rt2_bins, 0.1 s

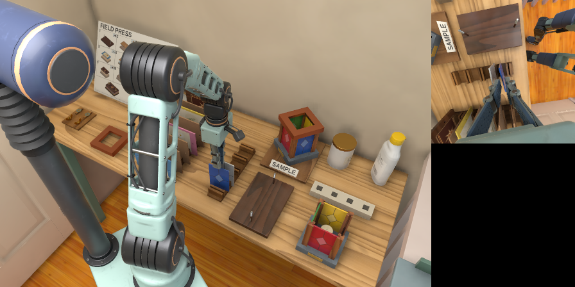R 342 252 980, -1 -1 -100, -84 -54 1, 13. Base. Camera -24 -373 1846, 34 59 -73, 85 -53 -3

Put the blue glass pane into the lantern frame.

0 128 128 128 128 128 128 231 128 128 128
